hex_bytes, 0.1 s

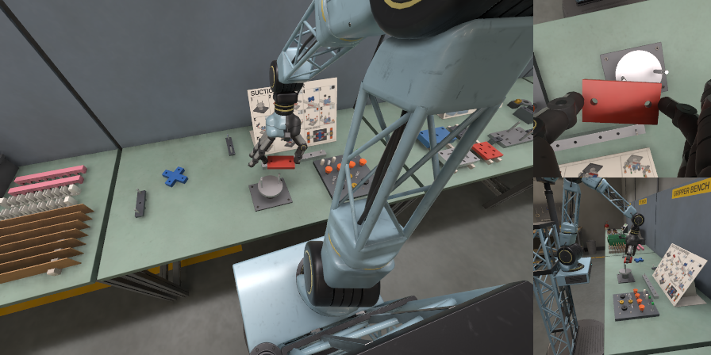R 52 565 496, -1 97 -25, -100 -1 -1, 93, tips 0 -60 175, 30 106 172, 0 56 178, -30 106 172. Base. Head -17 54. Camera 756, 0 81 59, 100 0 0

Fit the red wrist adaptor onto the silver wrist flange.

84E89183F83A8077017C9800800800800800800800800800800800800800800800800800
